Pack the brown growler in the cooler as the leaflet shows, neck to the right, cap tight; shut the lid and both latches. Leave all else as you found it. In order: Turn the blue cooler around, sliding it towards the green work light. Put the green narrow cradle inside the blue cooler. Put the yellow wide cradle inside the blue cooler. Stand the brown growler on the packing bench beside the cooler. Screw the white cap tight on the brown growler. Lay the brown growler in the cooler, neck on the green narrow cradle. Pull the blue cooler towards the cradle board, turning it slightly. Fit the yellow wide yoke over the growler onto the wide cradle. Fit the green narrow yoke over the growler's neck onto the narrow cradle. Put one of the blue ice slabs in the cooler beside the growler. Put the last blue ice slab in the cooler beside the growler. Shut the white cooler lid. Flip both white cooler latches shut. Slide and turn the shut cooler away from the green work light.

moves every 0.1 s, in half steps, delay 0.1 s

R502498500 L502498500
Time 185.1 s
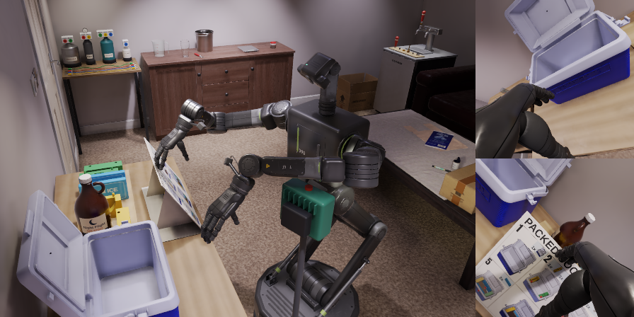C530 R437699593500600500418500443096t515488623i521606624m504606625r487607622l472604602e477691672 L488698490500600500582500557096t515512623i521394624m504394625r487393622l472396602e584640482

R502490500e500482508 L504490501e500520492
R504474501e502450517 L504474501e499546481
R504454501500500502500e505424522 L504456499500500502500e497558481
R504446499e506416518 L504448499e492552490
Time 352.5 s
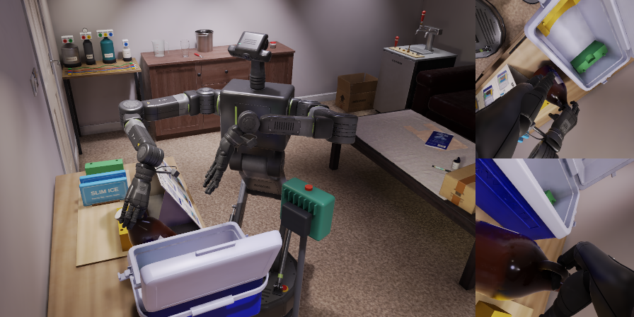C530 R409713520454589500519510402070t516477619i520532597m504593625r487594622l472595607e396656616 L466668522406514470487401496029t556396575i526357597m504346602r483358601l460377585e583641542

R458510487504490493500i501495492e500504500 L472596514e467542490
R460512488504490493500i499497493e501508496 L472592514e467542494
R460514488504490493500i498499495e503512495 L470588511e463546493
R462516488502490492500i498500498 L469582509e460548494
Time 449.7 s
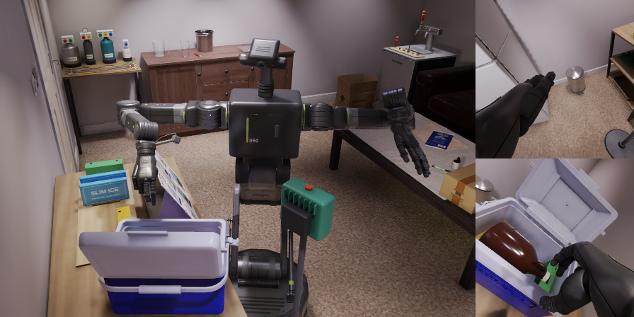C530 R429693526501600491509491401057t515500626i519594627m505550601r490540566l478539560e390658623 L629666531474595485449499586029t555396574i526357597m504347602r483355598l460377585e666662616

Rm501494474
Rm501499489
Rm500499495
Rt501500500i499499500
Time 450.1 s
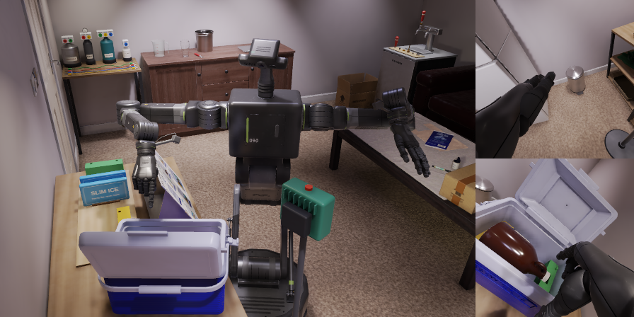C530 R429693526501600491509491401070t515488623i516604625m506544575r490540566l478539560e390658623 L629666531474595485449499586029t555396574i526357597m504347602r483355598l460377585e666662616

R496504501502490500500t500506501i499494501m500500499
R490508506504474499500t500511501i499489500
R478518515504458499500t500515501i500491500
R465526526507446498500t500513500i500494499
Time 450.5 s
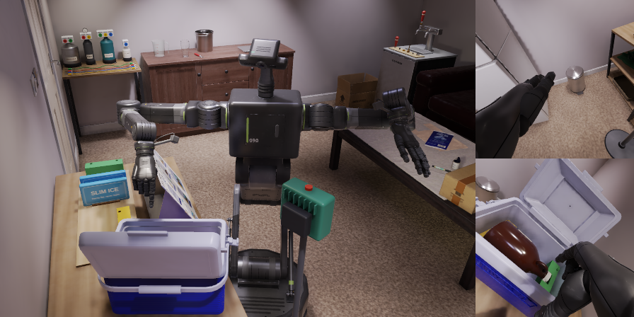C530 R427695528502600493524493403053t515499624i515591626m506544574r490540566l478539560e390658626 L629666531474595485449499586029t555396574i526357597m504347602r483355598l460377585e666662616

R454534534507440498500t500502500i500502499
R452538535506438500500t500511500i500490500m500500498r500501499l501500499
R449542539506436501500t500503500i500498500m500499500r500500501l501500500
R449542541508436502500i500498500m500500501r500500501
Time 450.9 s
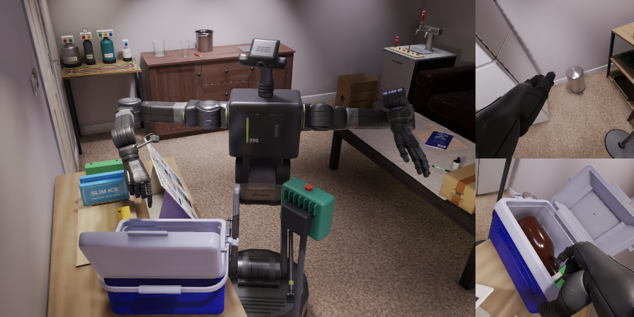C530 R419701534504600498558496418042t515508625i515586626m506544573r490540565l479539559e391658629 L629666532474595485449499586029t555396574i526357597m504347602r483355598l460377585e666662616

R449542541508436502500i500501500m500500501r500500501
R449544541507436504500
R449544541505438503500
R448544543505438505500
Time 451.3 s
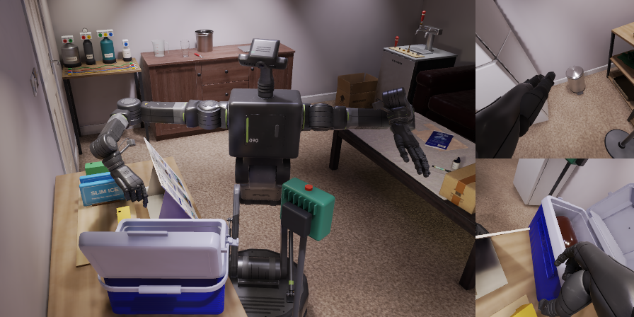C530 R408710543502600504587501451042t515508624i515586626m506543574r490540566l479539560e390659625 L629666531474595485449499586029t555396574i526357597m504347602r483355598l460377585e666662616

R451542541505438505500
R452540542505436505500
R455538538504436507500
R458536535504438507500
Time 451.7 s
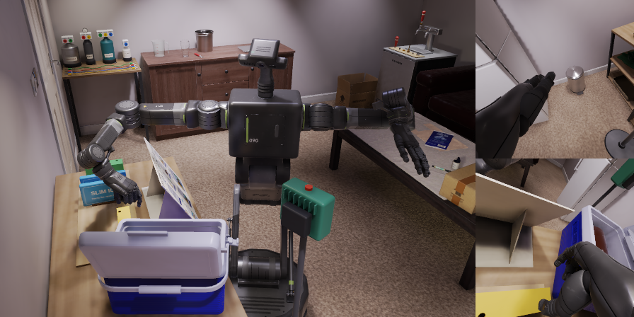C530 R398719553496600507600504493042t515508624i515586626m506544574r490540566l479539560e390660620 L629666531474595485449499586029t555396574i526357597m504347602r483355598l460377585e666662616

R469526525504446507500
R479518517503454505500
R490508508501470504500
R495502503
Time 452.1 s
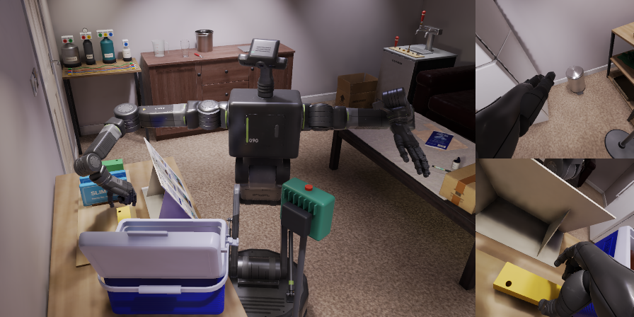C530 R391724558490599506595508530042t515508624i515586626m506544574r490540566l479539560e390661616 L629666531474595485449499586029t555396574i526357597m504347602r483355598l460377585e666662616

hold
R500498498500500500500
hold
R500504498
R500522498
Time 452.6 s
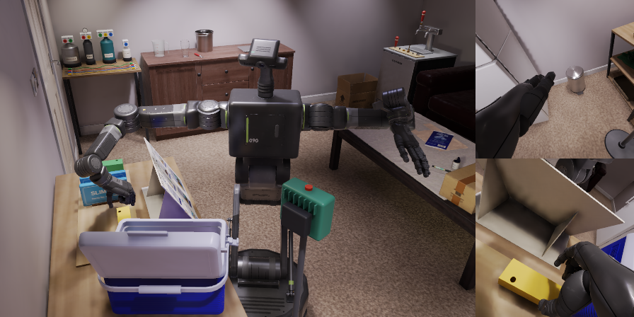C530 R391724558489599506594509532042t515508624i515586626m506544574r490540566l479539560e390661616 L629666531474595485449499586029t555396574i526357597m504347602r483355598l460377585e666662616

R500540498
R500554498
R500558498
R500556500
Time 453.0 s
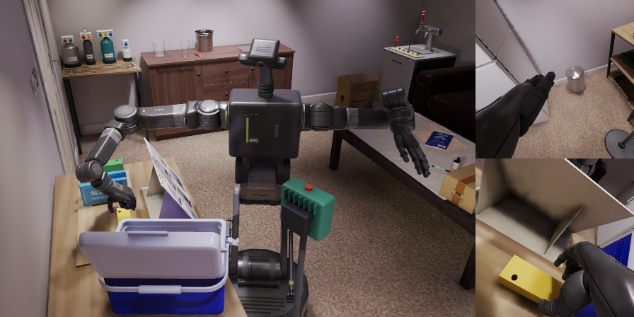C530 R391733558489599506594509532042t515508624i515586626m506544574r490540566l479539560e391663613 L629666531474595485449499586029t555396574i526357597m504347602r483355598l460377585e666662616

R500546500
R500534498
R500526500
hold
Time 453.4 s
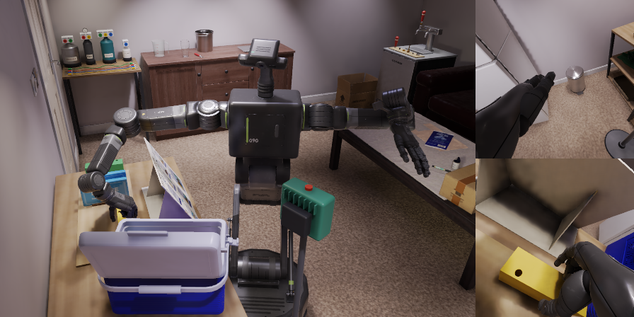C530 R391742558489599506595509531042t515508624i515586626m506544574r490540566l479539560e391665611 L629666531474595485449499586029t555396574i526357597m504347602r483355598l460377585e666662616

hold
R500498498
hold
Rt500501500
Rt500506500i500495500
Rt500512500i500490500
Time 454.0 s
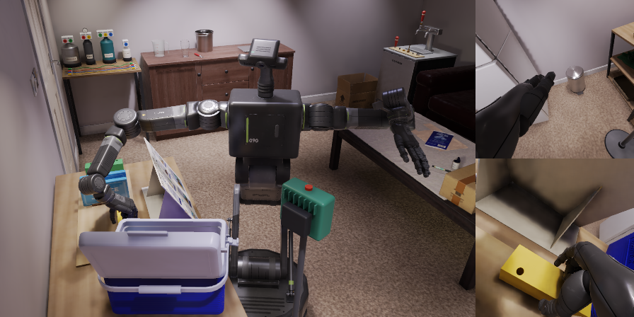C530 R391743558489599506595509531038t515511624i515583626m506544574r490540566l479539560e391665611 L629666531474595485449499586029t555396574i526357597m504347602r483355598l460377585e666662616

Rt500511500i500490500
Rt500501500i500499500
Rt500505499i501494499m500500498r500500498l500500499
Rt501511498i502489498m500500497r500500497l500500497
